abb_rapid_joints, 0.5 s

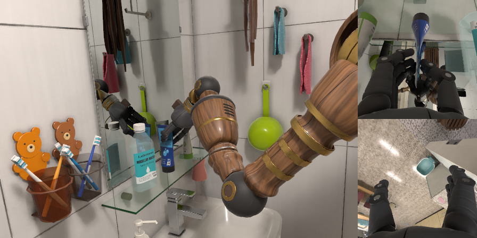R joints 8 107 91 -73 97 91, 426 -601 287, 0 0 -100, 0 100 0, 126, tips 0 -75 145, 23 74 147, 0 74 147, -23 74 147. L joints 26 28 107 1 -97 -54, 639 473 123, 54 44 -71, -63 78 0, 12, tips 0 15 145, 23 -15 146, 0 -14 146, -23 -12 147. Torso joints 929. Camera -293 684 390, 94 -26 -21, -28 -96 -7
T_ROB_R: MoveAbsJ [7.6,107.3,91.3,-72.5,97.2,91.2], vmax, fine, tool0;
T_ROB_R: g_MoveTo 126.1;
T_ROB_R: Set_thumb [0.0,-75.3,145.1];
T_ROB_R: Set_index [23.0,73.6,146.7];
T_ROB_R: Set_middle [0.0,73.6,146.7];
T_ROB_R: Set_ring [-23.0,73.6,146.7];
T_ROB_L: MoveAbsJ [25.8,27.6,107.3,1.0,-96.9,-54.2], vmax, fine, tool0;
T_ROB_L: g_MoveTo 11.5;
T_ROB_L: Set_thumb [0.0,15.1,144.6];
T_ROB_L: Set_index [23.0,-15.4,146.5];
T_ROB_L: Set_middle [0.0,-14.1,146.2];
T_ROB_L: Set_ring [-23.0,-12.0,146.5];
Set_torso [928.8];

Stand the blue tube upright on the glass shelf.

T_ROB_R: MoveAbsJ [8.1,106.7,91.4,-73.1,97.7,91.4], vmax, fine, tool0;
T_ROB_L: MoveAbsJ [25.5,27.4,107.2,0.8,-96.6,-54.2], vmax, fine, tool0;
T_ROB_L: g_MoveTo 0.0;
T_ROB_L: Set_thumb [0.0,3.1,139.4];
T_ROB_L: Set_index [23.0,-7.5,143.7];
T_ROB_L: Set_middle [0.0,-9.1,144.4];
T_ROB_L: Set_ring [-23.0,-4.1,143.6];
